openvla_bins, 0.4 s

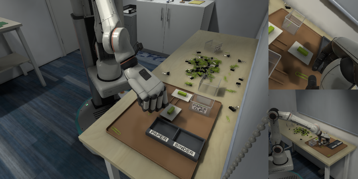R 64 74 659, 3 79 62, 78 37 -51, 3, tips 25 49 154, 26 85 156, 9 62 105, -14 57 94, -30 55 85. Camera 507, -3 -78 -62

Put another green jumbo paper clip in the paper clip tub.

130 149 142 129 125 126 7 128 128 128 128 128 128 128 128 128 128 128 128 128 128 128
